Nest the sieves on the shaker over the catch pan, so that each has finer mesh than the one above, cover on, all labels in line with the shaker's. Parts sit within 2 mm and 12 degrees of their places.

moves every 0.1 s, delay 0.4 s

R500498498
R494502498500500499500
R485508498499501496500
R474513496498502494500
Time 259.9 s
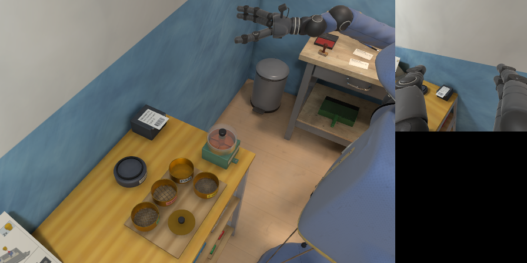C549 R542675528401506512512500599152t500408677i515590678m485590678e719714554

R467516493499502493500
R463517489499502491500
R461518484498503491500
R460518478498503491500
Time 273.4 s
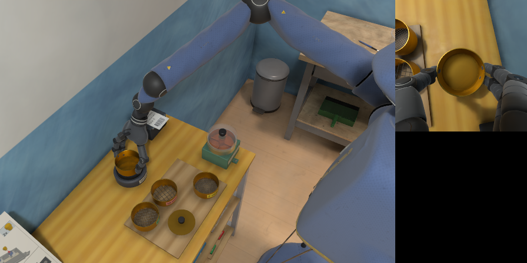C549 R435772444471591470428500570092t500441676i515555678m485555678e553644508

R500501498
hold
hold
Rt500525498i500480498m500480498
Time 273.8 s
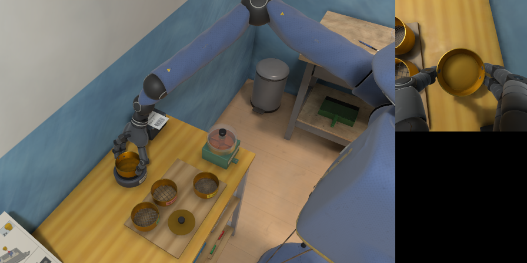C549 R435775445471591470428500570092t500441676i515556678m485555678e553646509

Rt500508500i500493500m500493500
Rt500499500i500501500m500501500
Rt500498500i500502500m500502500
Rt500497500i500503500m500503500
Rt500497500i500504500m500504500
Rt500492500i500509500m500510500
Rt500494500m500508500
Ri500505500m500505500
hold
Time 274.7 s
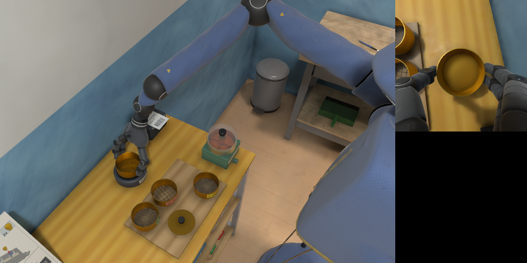C549 R435775444471591470428500570098t500438676i515558678m485559678e553646508

hold
hold
hold
hold
Rt500501500
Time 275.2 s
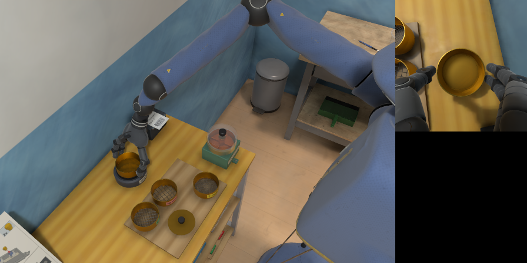C549 R435775444471591470428500570111t500432676i515566678m485566678e553646508

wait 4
R501482498
R506465497500502500500t500501500
R521465494500508500500t500505501i500496501m500496501
R536475490500513500500t500501500i500498500m500498500
R542485488500516501500t500506500i500495500m500495500
R541491488500518501500t500511500i500492500m500492500
R539496488500518500500t500499500i500501500m500501500
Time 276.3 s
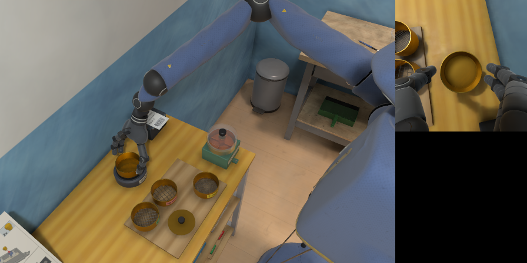C549 R436767444470591470429500571111t500433676i515566678m485566678e555641509

R537496488500518499500t500495500e508489503
R536496489500518499500
R535495489500517500500
R535496489500517500500
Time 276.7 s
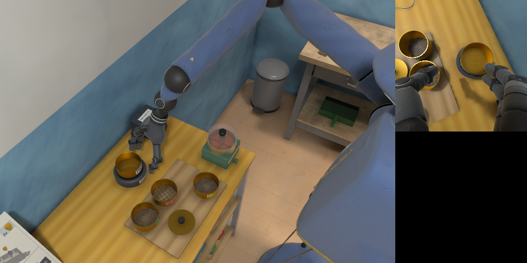C549 R453760440462590478448499586099t500439677i515561678m485561678e565633517

R534496489501518500500
R534496488501518500500
R535496488500518500500e494484482
R536495488500518500500
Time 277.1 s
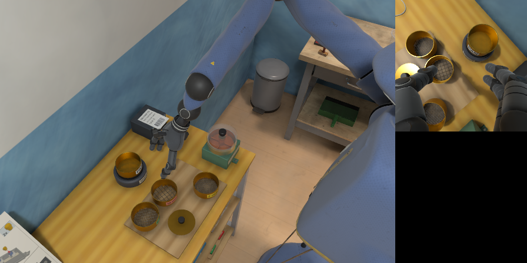C549 R469758435457590489474500597107t500435677i515564678m485564678e568628517

R538495488501518499500
R540495488501518499500
R542495487501517500500
R538496488501514500500e490483468
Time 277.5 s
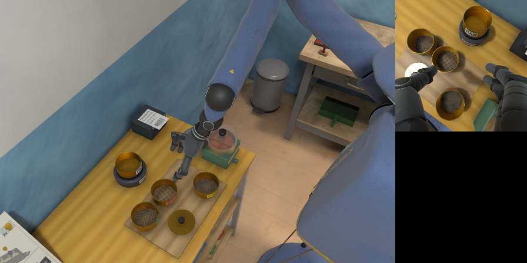C549 R485756431455589500502500600107t500434677i515564678m485564678e567622512

R531496490501511499500
R518498494
hold
R500500499
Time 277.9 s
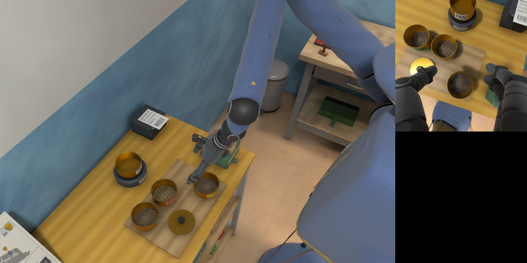C549 R503754427456589512529501596107t500434677i515564678m485564678e563614500

hold
R500501498
R500514498
R500529498
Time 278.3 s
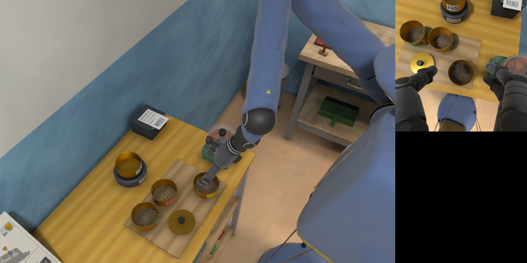C549 R512753424458589517538500593107t500434677i515564678m485564678e561609493

R500540498e478531495
R501544498
R501539498
R501532498
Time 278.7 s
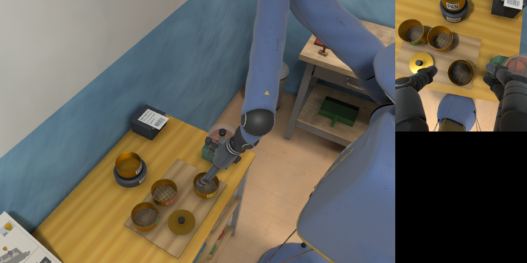C549 R511756424458589517538500593107t500434677i515564678m485564678e559612492

R502523499
R502515499t500507500i500497500m500497500
R500507498t500508500i500496500m500496500
R500503499t500506500i500496500m500496500
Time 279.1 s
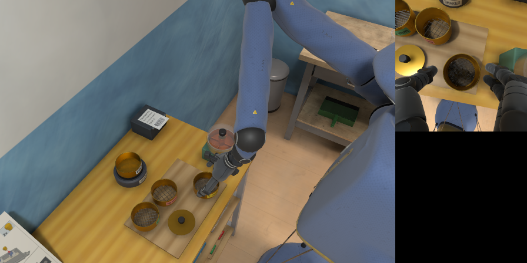C549 R511775424458589517538500593107t500434677i515564678m485564678e549626490

Ri500496500m500496500
Ri500501500m500496500
Rt500496500i500500499m500500499
Rt500508500i500492500m500492500
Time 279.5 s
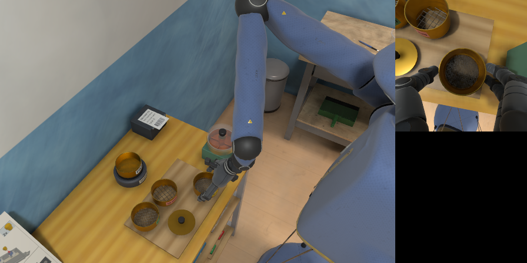C549 R512783424458589517538500593100t500440677i515562678m485562678e546633489

Rt500520499i500482500m500483500
Rt500530497i500476499m500476499
hold
Rt500532496i500475498m500475498
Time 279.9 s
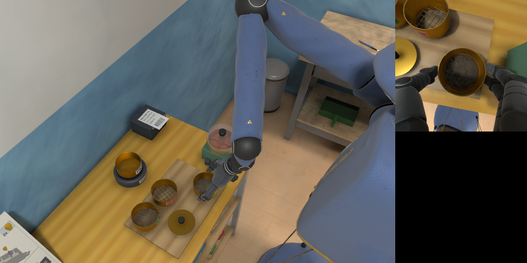C549 R512783424458589517538500593098t500440677i515561678m485560678e546633489

Rt500532495
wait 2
R500482499500499500500e509485503
R496465499500497500500
R483460498500493500500
R468465499500489500500
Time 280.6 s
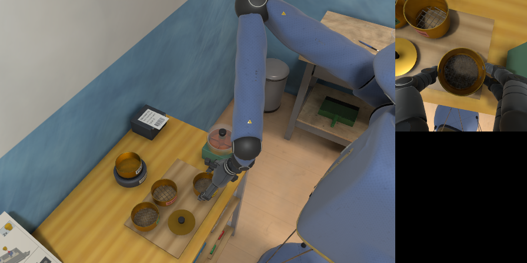C549 R512783424458589517538500593092t500443677i515557678m485557678e546633489

R457473503500486500500
R453481507500485500500e519502532
R451485511499484500500e518506531
R450487513499483500500e516510530
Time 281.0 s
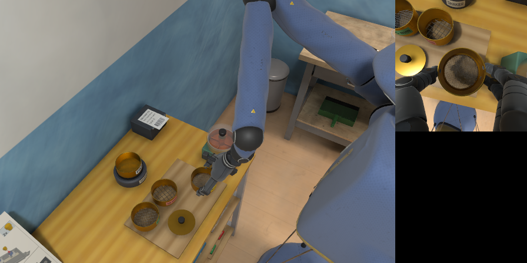C549 R508771424457589515533500595092t500443677i515557678m485557678e552624493

R451489514500483501500e512513525
R451491515500484501500e508513519
R451493515499486501500e504513514
R453494515499488501500
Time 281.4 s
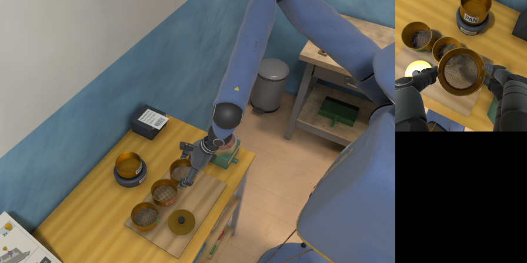C549 R488762427456589505511500599092t500443677i515557678m485557678e560623504

R460497513499491501500
R469499510500495501500
R483500504500498501500
hold
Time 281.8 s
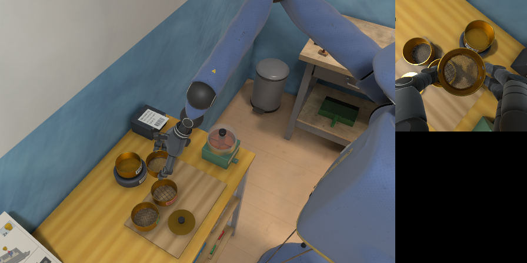C549 R466758434456589494486500599092t500443677i515557678m485557678e563627512

R500499499
hold
hold
hold
